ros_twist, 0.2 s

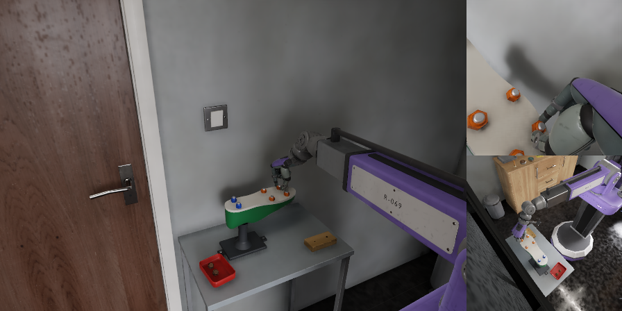R 747 -71 204, 0 0 -100, 98 21 0, 0, tips 15 34 121, 16 62 122, 6 36 84, -9 31 77, -18 32 68. Base. Camera -53 488 755, 83 -39 -41, -43 -90 -2

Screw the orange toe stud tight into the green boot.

twist: {linear: {x: -0.002, y: 0.000, z: -0.003}, angular: {x: 0.00, y: 0.03, z: 0.02}}
gripper: {position: 0.000}
thumb: {thumb_x: 0.016, thumb_y: 0.061, thumb_z: -0.050}
index: {index_x: 0.019, index_y: -0.069, index_z: -0.042}
middle: {middle_x: -0.003, middle_y: -0.006, middle_z: -0.010}
ring: {ring_x: 0.001, ring_y: -0.002, ring_z: -0.008}
little: {little_x: 0.004, little_y: -0.003, little_z: -0.010}
cmd_vel: {linear: {x: 0.000, y: 0.000}, angular: {z: 0.00}}
